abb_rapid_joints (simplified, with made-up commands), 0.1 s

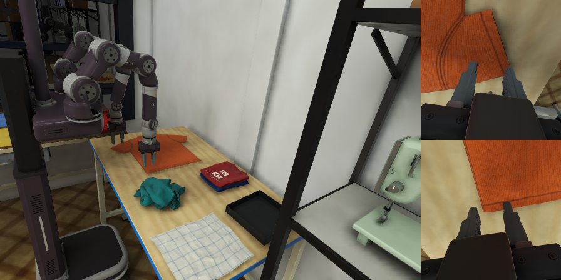R joints -9 36 56 88 -14 0 -66, 341 -145 50, -1 0 -100, 100 -2 -1, 36. L joints -7 34 60 101 -1 -15 -82, 272 161 51, 1 0 -100, -100 -1 -1, 40. Torso joints 835. Base. Camera -83 -1191 711, 56 72 -41, 82 -57 11
T_ROB_R: MoveAbsJ [-8.7,36.3,56.3,87.8,-14.4,-0.2,-65.5], v10, fine, tool0;
T_ROB_R: g_MoveTo 35.9;
T_ROB_L: MoveAbsJ [-7.5,33.9,59.8,100.8,-0.7,-15.0,-81.5], v10, fine, tool0;
T_ROB_L: g_MoveTo 40.0;
Set_torso [835.5];
Set_base [0.0,0.0,0.0];

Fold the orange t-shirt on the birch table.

T_ROB_R: MoveAbsJ [-9.0,36.9,56.7,86.8,-13.7,-0.1,-67.0], v40, fine, tool0;
T_ROB_L: MoveAbsJ [-6.9,34.4,60.0,100.5,-1.3,-15.3,-82.3], v40, fine, tool0;
Set_base [-0.2,0.0,0.0];
